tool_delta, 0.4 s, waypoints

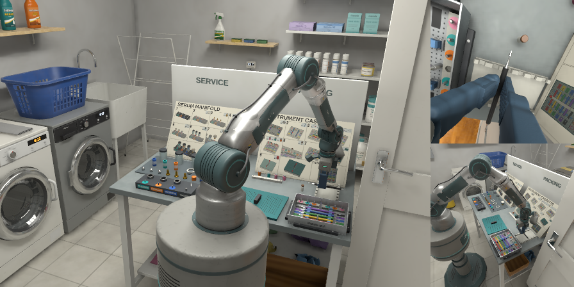R 469 733 1383, 2 100 8, 35 -8 93, 7. Base. Camera 786, 1 37 93, 100 -2 0

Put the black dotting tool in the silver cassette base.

R508404470486516504499 B500500500
